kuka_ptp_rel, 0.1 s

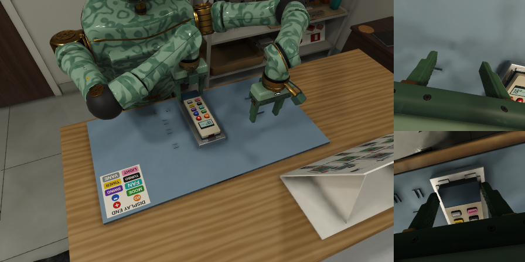R joints 114 -4 -76 108 -130 128 70, 381 79 858, 1 1 -100, 6 100 1, 70. L joints 136 42 -103 92 -110 114 8, 596 232 894, 0 0 -100, -6 -100 0, 70. Torso joints 109. Base. Camera 989 -180 1468, -57 27 -78, 42 91 0

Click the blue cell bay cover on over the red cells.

R: PTP_REL {A1 0.48, A2 -0.06, A3 0.32, A4 -0.27, A5 0.33, A6 0.26, A7 -0.25}
R: GRIP(76.0)
